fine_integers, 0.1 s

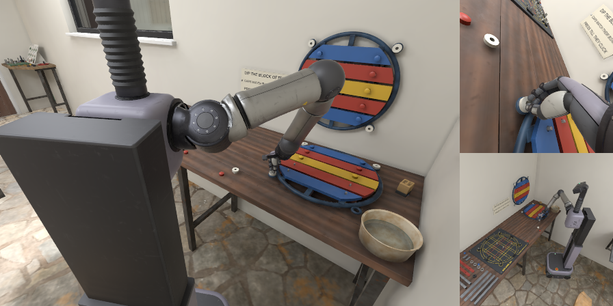R 424 -331 46, 0 0 -100, 96 27 0, 3, tips 13 32 104, 20 48 105, 5 47 105, -8 34 56. Base. Camera -376 -280 594, 85 14 -51, 17 -99 0
42358,-33059,4587,-18996,-25003,-48,325,1285,3176,10401,1973,4827,10495,547,4695,10454,-811,3374,5555,0,0,0

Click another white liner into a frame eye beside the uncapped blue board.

42330,-33038,2986,-18995,-25007,-48,330,1241,3148,10485,1974,4861,10541,549,4720,10560,-813,3374,5566,2,1,0
